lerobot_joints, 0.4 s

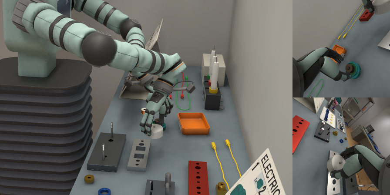R joints 71 57 -82 90 131 -136 -135, 445 -328 102, 0 0 -100, -57 -82 0, 47, tips 14 9 104, 18 69 105, 3 68 105. L joints 71 5 -78 79 55 -93 111, 452 -134 66, 0 0 -100, -98 18 0, 44, tips 13 -11 104, 18 -67 105, 4 -68 105. Torso joints 292. Base. Camera 466 -1408 672, -4 92 -40, 100 6 3
{"right_j1.pos": 71.3, "right_j2.pos": 56.9, "right_j3.pos": -82.0, "right_j4.pos": 90.0, "right_j5.pos": 130.9, "right_j6.pos": -136.5, "right_j7.pos": -135.0, "right_grip.pos": 58, "right_thumb_x.pos": 13.9, "right_thumb_y.pos": 9.1, "right_thumb_z.pos": 104.4, "right_index_x.pos": 17.8, "right_index_y.pos": 69.3, "right_index_z.pos": 105.5, "right_middle_x.pos": 2.8, "right_middle_y.pos": 68.1, "right_middle_z.pos": 105.1, "left_j1.pos": 70.5, "left_j2.pos": 5.4, "left_j3.pos": -78.2, "left_j4.pos": 79.5, "left_j5.pos": 55.0, "left_j6.pos": -92.6, "left_j7.pos": 111.2, "left_grip.pos": 54, "left_thumb_x.pos": 12.9, "left_thumb_y.pos": -11.3, "left_thumb_z.pos": 104.5, "left_index_x.pos": 17.7, "left_index_y.pos": -67.5, "left_index_z.pos": 105.3, "left_middle_x.pos": 3.6, "left_middle_y.pos": -67.7, "left_middle_z.pos": 104.9, "t1.pos": 292.0, "forward.pos": 0.0, "left.pos": 0.0, "turn_left.pos": 0.0}

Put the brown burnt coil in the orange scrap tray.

{"right_j1.pos": 71.3, "right_j2.pos": 56.9, "right_j3.pos": -82.0, "right_j4.pos": 90.0, "right_j5.pos": 130.9, "right_j6.pos": -136.5, "right_j7.pos": -135.0, "right_grip.pos": 40, "right_thumb_x.pos": 15.9, "right_thumb_y.pos": 24.1, "right_thumb_z.pos": 103.4, "right_index_x.pos": 17.4, "right_index_y.pos": 58.8, "right_index_z.pos": 104.5, "right_middle_x.pos": 3.2, "right_middle_y.pos": 63.1, "right_middle_z.pos": 104.1, "left_j1.pos": 68.9, "left_j2.pos": 4.2, "left_j3.pos": -79.8, "left_j4.pos": 75.8, "left_j5.pos": 51.8, "left_j6.pos": -88.6, "left_j7.pos": 109.8, "left_grip.pos": 39, "left_thumb_x.pos": 13.0, "left_thumb_y.pos": -20.9, "left_thumb_z.pos": 103.5, "left_index_x.pos": 17.7, "left_index_y.pos": -60.6, "left_index_z.pos": 105.3, "left_middle_x.pos": 3.6, "left_middle_y.pos": -63.8, "left_middle_z.pos": 104.9, "t1.pos": 291.9, "forward.pos": 0.1, "left.pos": 0.0, "turn_left.pos": 0.0}
